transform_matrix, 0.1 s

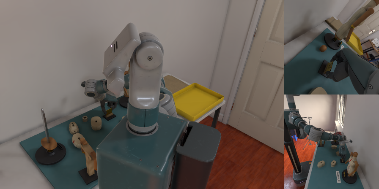R 479 -526 58, -3 -2 -100, -33 -94 3, 21, tips 14 22 124, 15 72 125, 6 45 63, -11 43 56, -22 42 51. Base. Camera -131 436 891, 33 -78 -54, -90 -42 5
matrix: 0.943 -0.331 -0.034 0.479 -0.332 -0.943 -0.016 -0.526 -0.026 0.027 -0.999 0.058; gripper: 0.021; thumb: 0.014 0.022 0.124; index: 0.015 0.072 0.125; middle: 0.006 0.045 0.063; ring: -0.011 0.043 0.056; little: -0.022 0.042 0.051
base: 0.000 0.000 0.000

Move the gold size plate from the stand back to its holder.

matrix: 0.943 -0.331 -0.035 0.479 -0.332 -0.943 -0.017 -0.524 -0.027 0.028 -0.999 0.053; gripper: 0.006; thumb: 0.015 0.036 0.121; index: 0.017 0.058 0.123; ring: -0.011 0.043 0.055
